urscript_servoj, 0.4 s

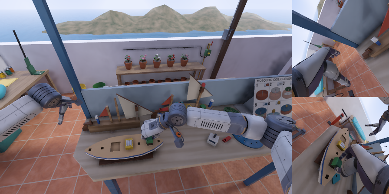R joints 67 48 -83 116 76 -48 -30, 470 -72 114, 25 0 -97, -1 100 0, 16, tips 15 23 124, 15 65 126, 7 44 67, -9 40 59, -20 38 57. L joints 62 54 -57 100 39 -83 33, 618 351 196, -1 32 -95, -100 -2 1, 96, tips 15 12 123, 21 -106 124, 4 -106 125, -13 -107 122, -28 -104 102. Torso joints 767. Base. Camera 136 -11 641, 78 -11 -61, -13 -99 0
servoj([1.1763, 0.8363, -1.4481, 2.0183, 1.3343, -0.8445, -0.5184]) # right
rq_move(212) # right
set_thumb([0.015, 0.023, 0.124]) # right
set_index([0.015, 0.065, 0.126]) # right
set_middle([0.007, 0.044, 0.067]) # right
set_ring([-0.009, 0.040, 0.059]) # right
set_little([-0.020, 0.038, 0.057]) # right
servoj([1.0806, 0.9385, -0.9996, 1.7522, 0.6863, -1.4554, 0.5802]) # left
rq_move(0) # left
set_thumb([0.015, 0.012, 0.123]) # left
set_index([0.021, -0.106, 0.124]) # left
set_middle([0.004, -0.106, 0.125]) # left
set_ring([-0.013, -0.107, 0.122]) # left
set_little([-0.028, -0.104, 0.102]) # left
set_torso([0.767])
set_base([0.000, 0.000, 0.0000])

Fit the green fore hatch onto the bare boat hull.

servoj([1.1595, 0.8344, -1.4540, 2.0137, 1.3105, -0.8309, -0.5125]) # right
rq_move(251) # right
set_thumb([0.016, 0.038, 0.122]) # right
set_index([0.017, 0.050, 0.121]) # right
set_ring([-0.010, 0.040, 0.058]) # right
set_little([-0.019, 0.038, 0.057]) # right
set_base([0.000, 0.000, 0.0001])
